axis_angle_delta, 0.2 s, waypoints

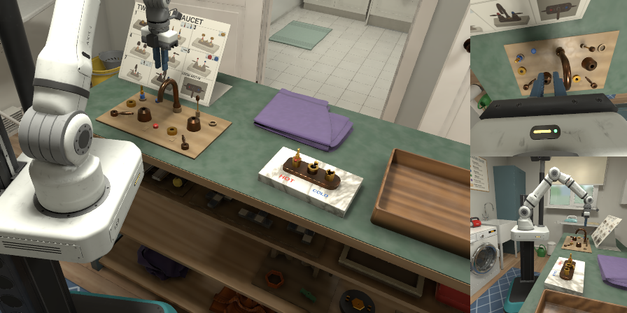R 129 559 177, 0 0 -100, 91 -41 0, 18. Base. Camera 461 -623 753, -5 79 -61, 99 10 6

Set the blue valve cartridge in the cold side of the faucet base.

position: -7.5 4.3 -4.0; rotation: -0.01 -0.11 -0.99 2.3
base: 0.0 0.0 0.0
